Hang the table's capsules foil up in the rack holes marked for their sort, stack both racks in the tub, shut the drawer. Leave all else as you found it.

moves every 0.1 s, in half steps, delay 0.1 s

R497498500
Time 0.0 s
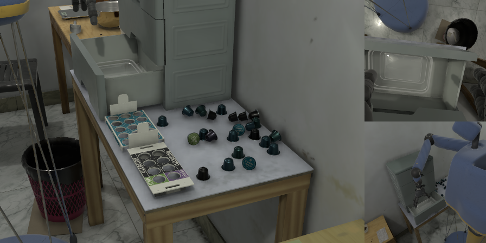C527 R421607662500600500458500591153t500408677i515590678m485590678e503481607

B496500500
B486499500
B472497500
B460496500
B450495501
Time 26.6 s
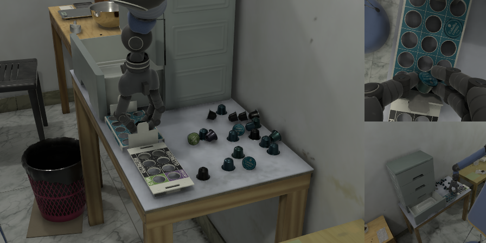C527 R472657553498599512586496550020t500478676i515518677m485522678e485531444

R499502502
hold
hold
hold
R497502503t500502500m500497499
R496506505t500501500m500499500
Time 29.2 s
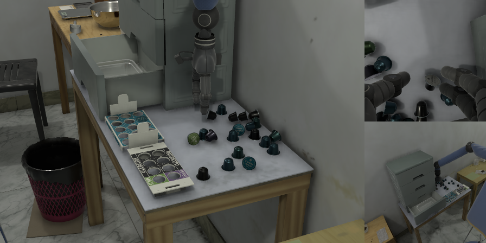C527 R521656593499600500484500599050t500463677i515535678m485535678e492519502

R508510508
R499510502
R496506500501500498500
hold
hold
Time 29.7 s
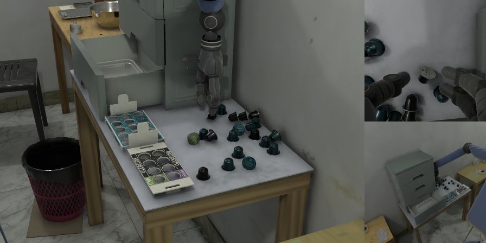C527 R523659594499600500479500598050t500463677i515535678m485535678e492521504

hold
hold
hold
R498496499
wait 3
R497516501500502500500t500508500i500492500m500492500
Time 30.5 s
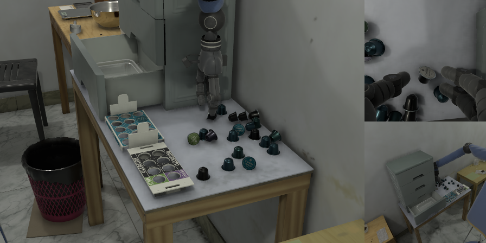C527 R523659594500600500480500598050t500463677i515535678m485535678e492521504

R499534502500506500500t500512500i500488500m500489500
R497536501t500512500i500488500m500489500
R498526499t500510500i500489500m500489500
R498510499501502498500t500503499i500498499m500498499
R497500501t500502500i500498500m500498500
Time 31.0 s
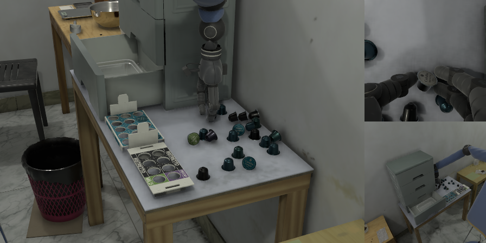C527 R523667594499600500482500598023t500477677i515521678m485523678e491526505

Rt500502500
R497496501t500505499i500496500m500496500
R497482501m500496499
R498464499m500495499
R497446497e504468491
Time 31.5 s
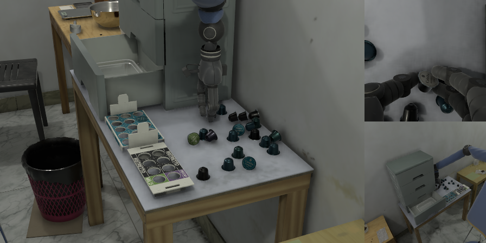C527 R523665594500600500483500599019t500479676i515518677m485523678e491524504

R493436491500502504500e504462484
R480450470505504513500t500504499i500499500m500494499
R469474444511508522500
R456494419513512531500m500494498
R448498405516514539500t500504499i500499500
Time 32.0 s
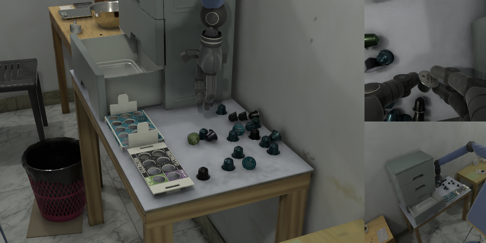C527 R517654585489599506488492599018t500479676i515517677m485523679e493520485

R444500399517516544500e488534376
R445502397517516544500e485534385
R444502399515514543500
R444502399514512545500
R444502399511512546500
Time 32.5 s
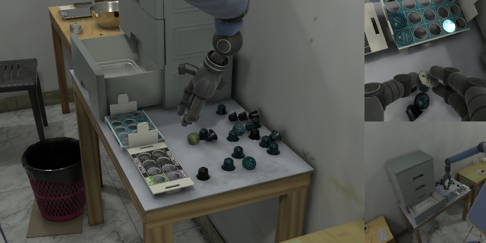C527 R502654558455586524508477597018t500479676i515516677m485522678e487529452

R444504399511512546500
R447504404510510543500e477532447
R453506415508508538500e485524468
R467508443506506528500
R480510470502502516500
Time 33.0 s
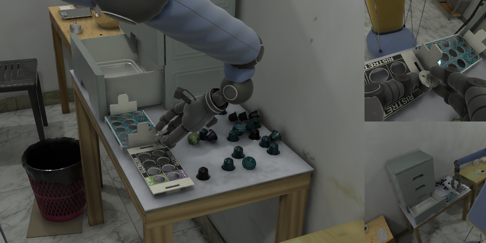C527 R488655533430561537527474593018t500479676i515516677m485522678e481536436

R489512489
R496512498499500502500
R496506500499500502500
R496500500
hold
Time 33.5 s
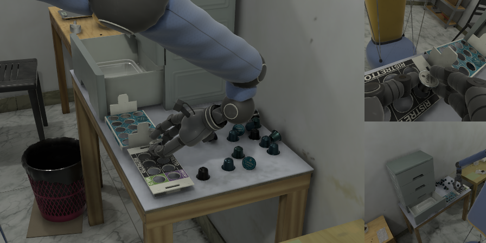C527 R486658531427557538529475593018t500479676i515516677m485522678e481538438

hold
hold
hold
R497498501
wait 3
R497502501t500502500m500497499
R497508501t500499500m500499500
Rt500499500i500502500m500502500
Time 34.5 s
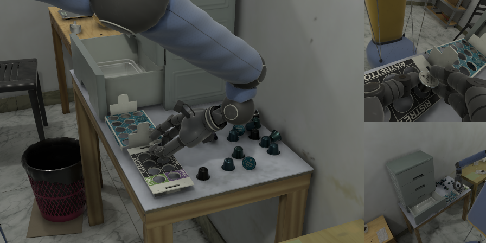C527 R486659531427557538528475593019t500479677i515516677m485523678e481538439

Rt500497500i500503500m500503500
Rt500496500i500505500m500504500
R497492501t500492500i500510501m500507500
R497484501t500487500i500516501m500512500
R498478499499500497500m500509500
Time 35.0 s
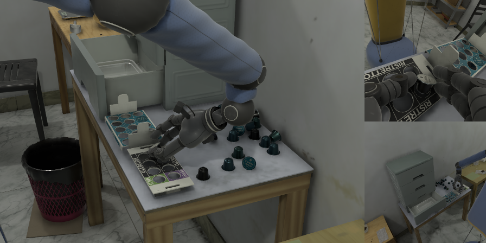C527 R487658531427557538529475593037t500470677i515526678m485531679e481538438

R506480496495502491500i500509500
R517486490490502483500
R532492481480502470500
R540494476474504459500
R547494474472506454500e494454472
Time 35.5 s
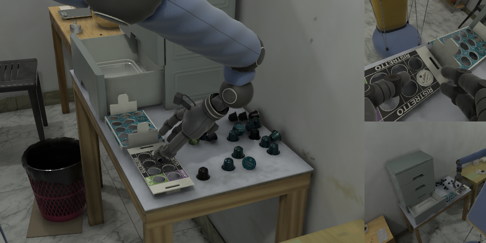C527 R494656526443576530526483595050t500463677i515535678m485536679e479530430

R551496471471506451500
R551496471469506448500
R548500472471508449500
R545500475474508453500
R540500477476506458500
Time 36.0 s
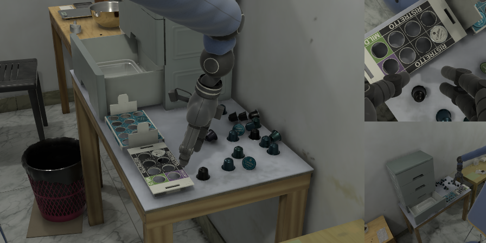C527 R509657518485599509528496596050t500463677i515535678m485536679e478521425

R526504485484504472500
R512506492490502483500
R503508497
R498508499
R496504500
